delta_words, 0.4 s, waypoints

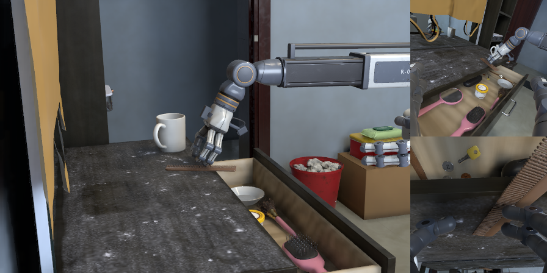R -30 411 1335, -47 87 -13, 26 -1 -97, 52, tips 0 -35 132, 12 34 133, -12 34 133. L 305 247 906, -78 7 63, 61 -18 77, 126, tips 0 75 145, 12 -74 147, -12 -74 147. Camera 552, -1 25 97, 100 3 0

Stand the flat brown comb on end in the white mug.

R right 45 up 16 near 30 tipaway 2 cw 16 tipright 21 close 1t500501498i500499499m500499499 L right 0
